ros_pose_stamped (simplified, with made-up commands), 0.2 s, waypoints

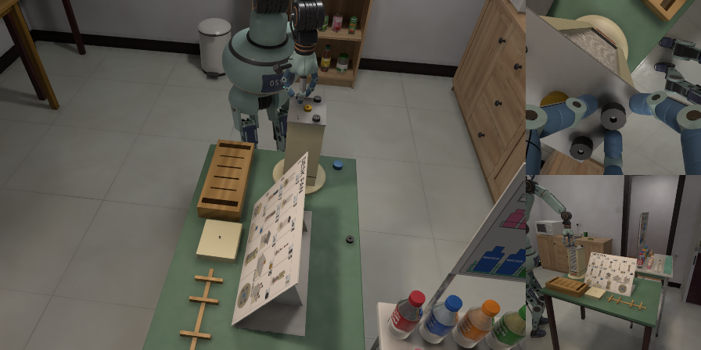R 419 -108 315, 1 -1 -100, -90 43 -1, 34, tips 0 -25 146, 22 12 146, -22 12 146. Base. Camera 1316 -690 1041, -62 32 -72, 44 90 3
pose: {position: {x: 0.4194, y: -0.1079, z: 0.3151}, orientation: {x: -0.536, y: 0.844, z: -0.005, w: 0.003}}
gripper: {position: 0.0344}
thumb: {thumb_x: 0.0000, thumb_y: -0.0250, thumb_z: 0.1464}
index: {index_x: 0.0223, index_y: 0.0122, index_z: 0.1463}
middle: {middle_x: -0.0220, middle_y: 0.0124, middle_z: 0.1463}
base: {forward: 0.0000, left: 0.0000, turn_left: 0.000}

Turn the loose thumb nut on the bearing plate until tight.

pose: {position: {x: 0.4194, y: -0.1074, z: 0.3149}, orientation: {x: -0.529, y: 0.848, z: -0.006, w: 0.001}}
gripper: {position: 0.0253}
thumb: {thumb_x: 0.0000, thumb_y: -0.0200, thumb_z: 0.1464}
index: {index_x: 0.0158, index_y: 0.0092, index_z: 0.1463}
middle: {middle_x: -0.0180, middle_y: 0.0104, middle_z: 0.1463}
base: {forward: 0.0001, left: 0.0002, turn_left: 0.000}
